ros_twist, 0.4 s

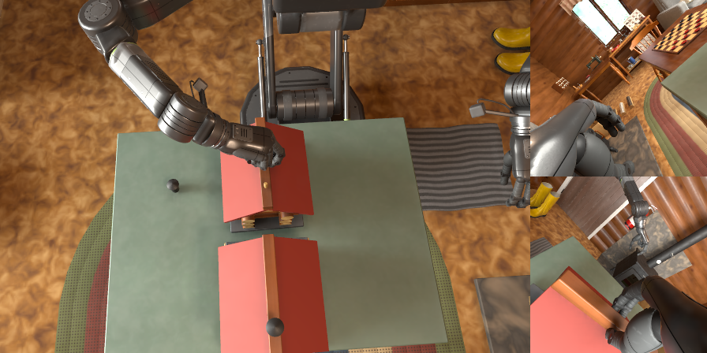R 485 -195 977, 21 22 -95, -1 98 22, 17, tips 15 30 124, 24 61 125, 7 63 124, -10 43 56, -22 42 51. L 575 340 933, 33 8 -94, -94 6 -33, 42, tips 14 -18 124, 24 -75 125, 6 -75 126, -10 -40 66, -21 -39 60. Base. Camera 854 -219 1850, -36 3 -93, 7 100 0

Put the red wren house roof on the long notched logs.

right_twist: {linear: {x: 0.001, y: 0.002, z: -0.021}, angular: {x: -0.08, y: 0.02, z: 0.00}}
right_gripper: {position: 0.002}
right_thumb: {thumb_x: 0.000, thumb_y: 0.000, thumb_z: 0.000}
right_index: {index_x: 0.000, index_y: 0.000, index_z: 0.000}
right_middle: {middle_x: 0.000, middle_y: 0.000, middle_z: 0.000}
right_ring: {ring_x: 0.000, ring_y: 0.000, ring_z: 0.000}
right_little: {little_x: 0.000, little_y: 0.000, little_z: 0.000}
left_twist: {linear: {x: 0.000, y: 0.001, z: 0.000}, angular: {x: 0.00, y: 0.00, z: 0.00}}
left_gripper: {position: 0.042}
left_thumb: {thumb_x: 0.000, thumb_y: 0.000, thumb_z: 0.000}
left_index: {index_x: 0.000, index_y: 0.000, index_z: 0.000}
left_middle: {middle_x: 0.000, middle_y: 0.000, middle_z: 0.000}
left_ring: {ring_x: 0.000, ring_y: 0.000, ring_z: 0.000}
left_little: {little_x: 0.000, little_y: 0.000, little_z: 0.000}
cmd_vel: {linear: {x: 0.000, y: 0.000}, angular: {z: 0.000}}
